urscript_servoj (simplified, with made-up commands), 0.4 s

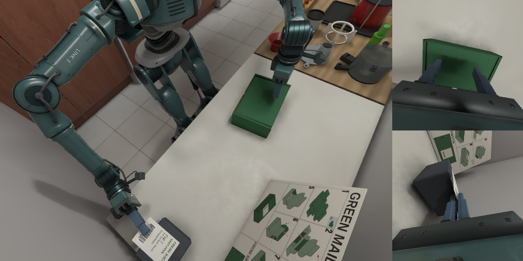R joints 53 84 -115 78 -79 -54 92, 430 -632 95, 98 -19 -12, 11 -2 99, 4. L joints 77 12 -80 78 71 -93 70, 517 15 156, 9 2 -100, 11 -99 -1, 71. Torso joints 401. Base. Camera 599 -526 710, -35 35 -87, 79 61 -8
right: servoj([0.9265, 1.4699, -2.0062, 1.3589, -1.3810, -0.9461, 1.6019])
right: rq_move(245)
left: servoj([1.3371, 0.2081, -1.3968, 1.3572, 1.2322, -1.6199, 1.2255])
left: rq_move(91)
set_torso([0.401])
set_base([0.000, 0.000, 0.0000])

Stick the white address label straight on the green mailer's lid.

right: servoj([0.9702, 1.5775, -1.9335, 1.5979, -1.3246, -0.8945, 1.4173])
right: rq_move(255)
left: servoj([1.3374, 0.2028, -1.3980, 1.3475, 1.2333, -1.6220, 1.2214])
left: rq_move(185)
set_base([0.000, 0.000, -0.0002])
